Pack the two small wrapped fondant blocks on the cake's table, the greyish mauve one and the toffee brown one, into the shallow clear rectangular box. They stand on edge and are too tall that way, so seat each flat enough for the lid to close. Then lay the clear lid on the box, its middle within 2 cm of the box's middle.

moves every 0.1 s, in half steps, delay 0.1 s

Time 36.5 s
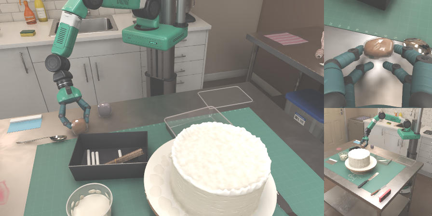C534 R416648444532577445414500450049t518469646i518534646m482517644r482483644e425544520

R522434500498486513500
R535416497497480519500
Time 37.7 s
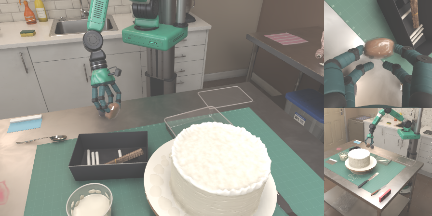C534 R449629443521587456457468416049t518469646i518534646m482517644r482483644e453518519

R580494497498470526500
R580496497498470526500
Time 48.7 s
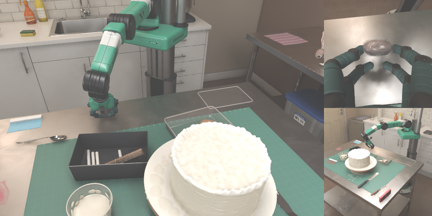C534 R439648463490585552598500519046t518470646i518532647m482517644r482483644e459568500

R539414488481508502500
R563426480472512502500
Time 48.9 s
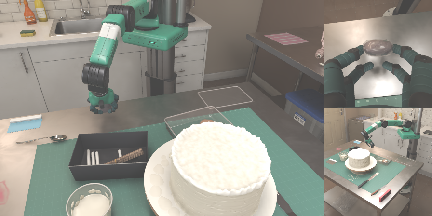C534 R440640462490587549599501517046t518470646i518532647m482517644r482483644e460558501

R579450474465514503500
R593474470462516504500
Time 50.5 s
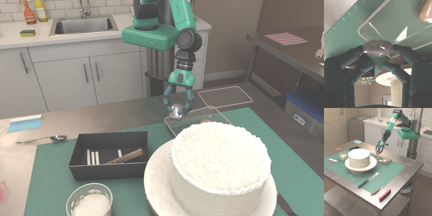C534 R513627436482589458595505469046t518470646i518532647m482517644r482483644e507522516

R540518486482508500500
R517510493
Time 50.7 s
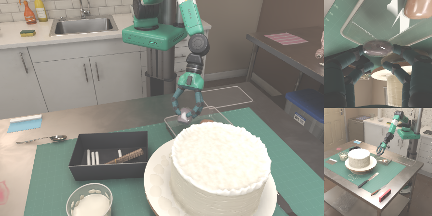C534 R522630433479583449593502464046t518470646i518532647m482517644r482483644e513526516

R504504497496502500500
hold
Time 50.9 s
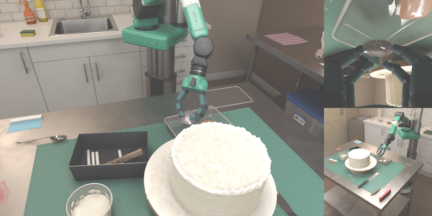C534 R524631432478581446593500462046t518470646i518532647m482517644r482483644e515528516

hold
hold
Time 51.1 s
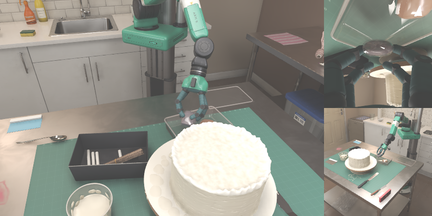C534 R524631432478581445592500462046t518470646i518532647m482517644r482483644e515528516

R500514500
R500530500
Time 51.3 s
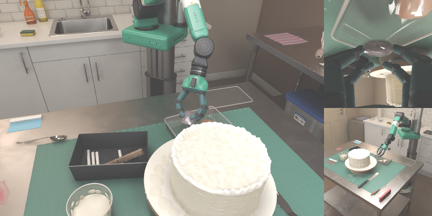C534 R524631432478581445592500462046t518470646i518532647m482517644r482483644e515528516

R500546500
R500552500
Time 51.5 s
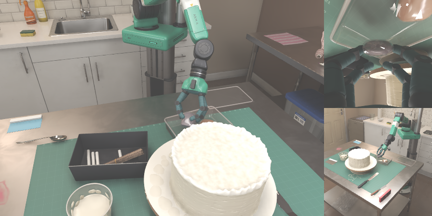C534 R524634432478581446592500462046t518470646i518532647m482517644r482483644e516530515

R500548500
R500540500
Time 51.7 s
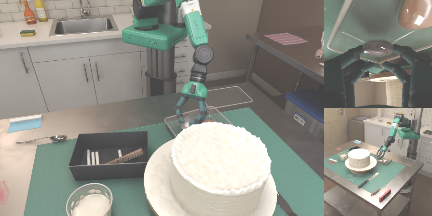C534 R524639432478581446592500462046t518470646i518532647m482517644r482483644e516534514

R500530500
R500522500t500507499i500489498
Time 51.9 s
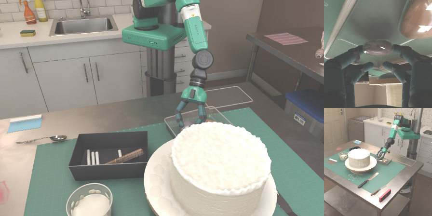C534 R524643432478581446592500462046t518470646i518532647m482517644r482483644e517537513

R500514500t500502500i500496500
R500506500t500499500i500501500m500501500r500499500
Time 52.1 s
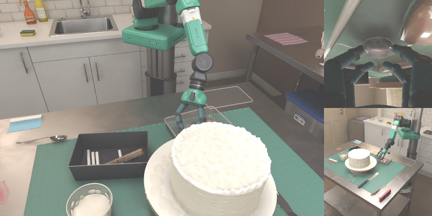C534 R524645432478581446592500462046t518470646i518532646m482517644r482483644e517539512

Rt500497500i500503500m500503500r500497500
Rt500495499i500505499m500506500r500494500
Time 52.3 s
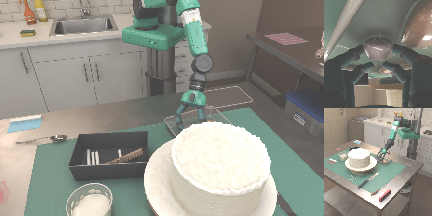C534 R524647432478581445592500462048t518468647i518532647m482517644r482483644e517539512

Rt500489500i500511500m500519502r500482502
Rt500493500i500509500m500519502r500482502
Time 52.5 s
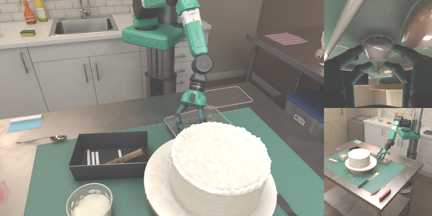C534 R524647432478581446592500462053t518466647i518535647m482519644r482481644e517539512

Rt500498500i500502500m500515502r500485502
hold
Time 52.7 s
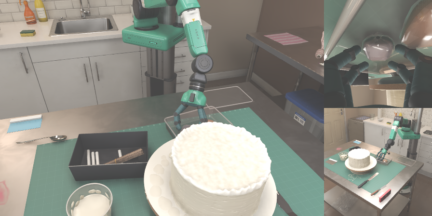C534 R524647432478581446592500462064t518460647i518540647m482528645r482472645e517539512

hold
Rm500502500
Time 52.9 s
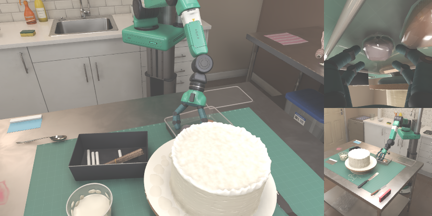C534 R524647432478581446592500462064t518460646i518540646m482538646r482462646e517539512

Rr500499500
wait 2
R500482500
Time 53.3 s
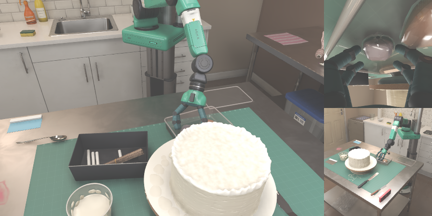C534 R524647432478581446592500462064t518461646i518540646m482539646r482461646e517539512

R501460503
R502432505
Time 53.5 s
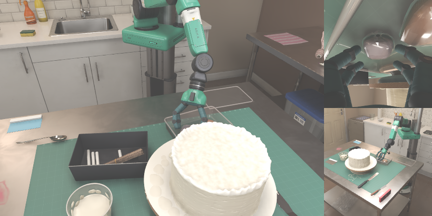C534 R524644432478581445592500462064t518461646i518540646m482539646r482461646e517538512

R505422512503502499500t500494500i500505500m500506500r500493500
R522424528505510494500t500482500i500517500m500518500r500482500
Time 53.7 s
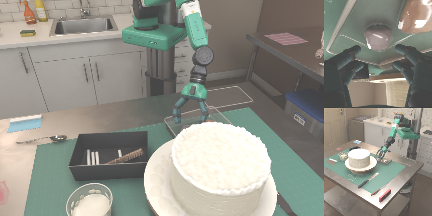C534 R524639432478581445592500462064t518461646i518540646m482539646r482461646e516534514

R540442551510518489500t500470500i500529500m500529500r500471500
R554472571513526486500t500474500i500528500m500528500r500472500
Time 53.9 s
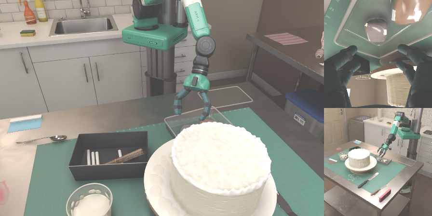C534 R527630436478583448591498458086t518449647i518550647m482550647r482450647e516527517

R563498580516530486500t500486500
R564514583517532484500t500493499i500508499
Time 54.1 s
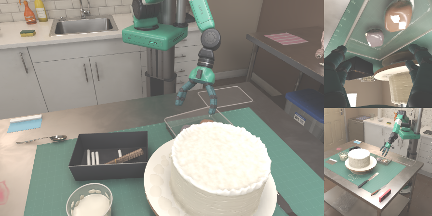C534 R533627444477586454586496449125t518430647i518570647m482570647r482430647e519523521

R564516583517532484500i500502500r500498500
R565516585518532482500t500498500
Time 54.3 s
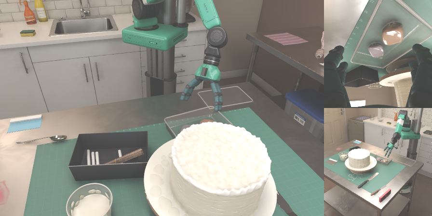C534 R538629450477589460581495442126t518428647i518573647m482574647r482426646e523522524

R565516585518532482500
R563516584518532482500
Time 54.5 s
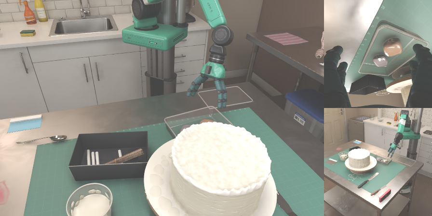C534 R546631462479593470572494431126t518425646i518574647m482574647r482426647e526522526

R563516584517532484500
R565516585517532484500
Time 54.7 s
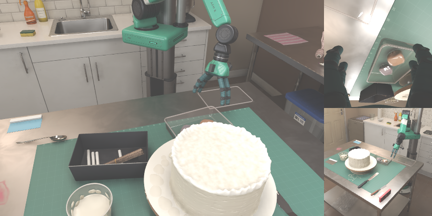C534 R552633470482596478563494423126t518426647i518574647m482574647r482426647e529522529

R565516585518532482500
R564516583518532482500
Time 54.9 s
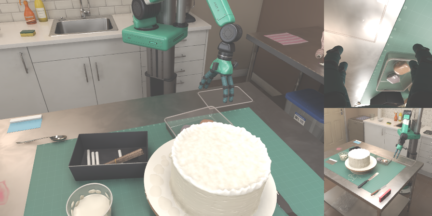C534 R559634479485598485554495416126t518426647i518574647m482574647r482426647e532521531

R563516584518532482500
R560516578515530483500
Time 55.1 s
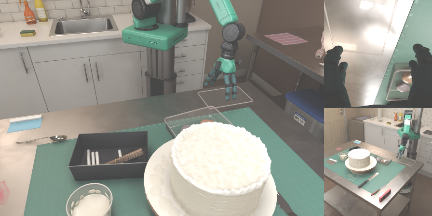C534 R566636488490599492543497410126t518426647i518574647m482574647r482426647e535521533

R552514568513526486500
R538510550512518490500
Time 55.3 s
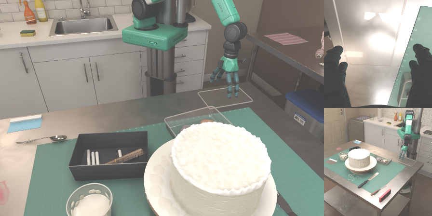C534 R570637494494600497536499407126t518426647i518574647m482574647r482426647e537521535

R524506534508512493500
R511502514
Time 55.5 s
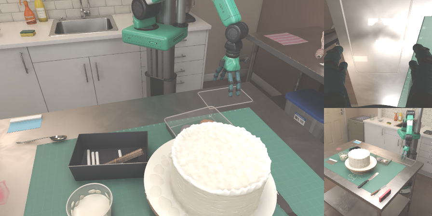C534 R575638500497600501529502404126t518426647i518574647m482574647r482426647e539521537

hold
R500500500
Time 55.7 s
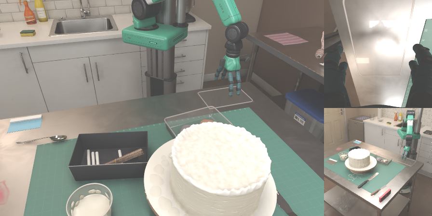C534 R576638502499600502527503404126t518426647i518574647m482574647r482426647e539521538

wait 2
Rt500499499i500502499m500502499r500499499
Rt500491495i500509496m500509496r500491496
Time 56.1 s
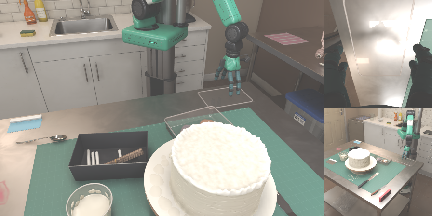C534 R576638502499600502527503404126t518426647i518574647m482574647r482426647e539521538

Rt500482488i500519489m500519489r500481489
Rt500477483i500524484m500524484r500476484
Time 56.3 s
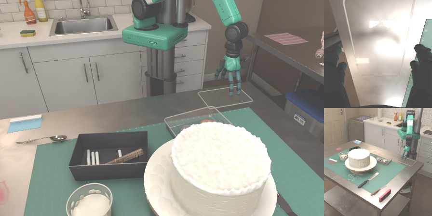C534 R576638502499600502527503404126t518420644i518579645m482579645r482421644e539521538

Rt500482486i500520486m500520486r500480486
Rt500490491
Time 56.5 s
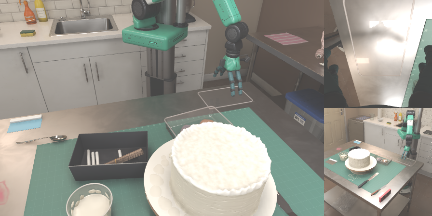C534 R576638502499600502527503404126t518405633i518594635m482594635r482406635e539521538

hold
hold
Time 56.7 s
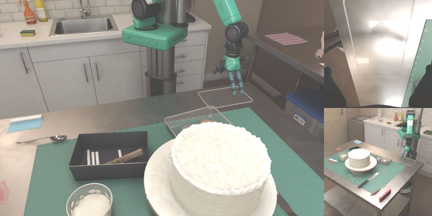C534 R576638502499600502527503404126t518399628i518602630m482601630r482399629e539521538

Rm500501499
R500512500t500512510i500487508m500488508r500513508
R500530500t500503502i500497502m500497502r500503502
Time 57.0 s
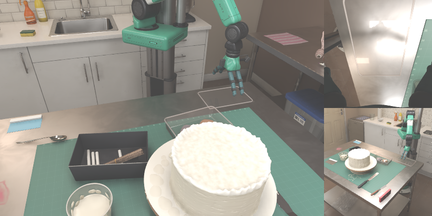C534 R576639502499600502527503404126t518399627i518602629m482602629r482398629e539521538

R500550500t500503502i500497501m500497501r500503501
R502560501t500505504i500498500m500497501r500503501
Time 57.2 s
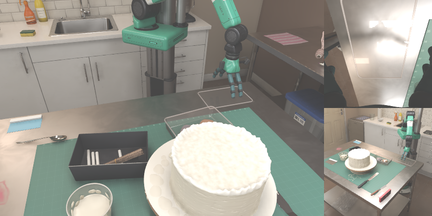C534 R576642502499600502527503404126t518404632i518596633m482596633r482404633e540523537

R500558500t500505504
R500546500t500505504i500495503m500495503r500505503
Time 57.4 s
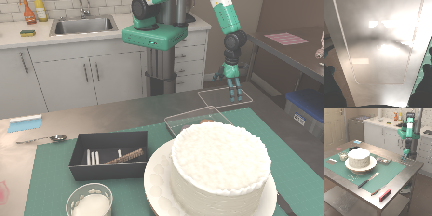C534 R576647502499600503527503404126t518405632i518596633m482596633r482405633e541527535

R498532508t500501500i500498501m500498501r500502501
R493520523t500504503i500494504m500494504r500506504
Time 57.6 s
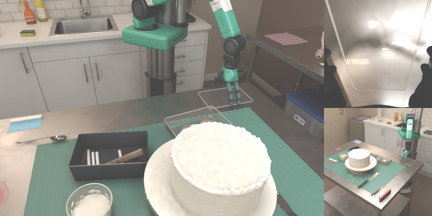C534 R576653502499600503527503404126t518409635i518592635m482592635r482408635e543531534

R490510539t500501501i500498501m500498501r500503502
R486504551498500499500t500503502i500494503m500494503r500507504
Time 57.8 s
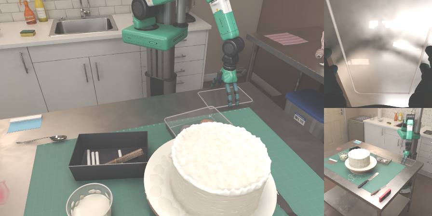C534 R576655505499600502527503404126t518411637i518591636m482591636r482411636e543531534

R484504559497500501500t500499500i500499501m500499501r500499500
R483504563496500500500i500499501m500499501
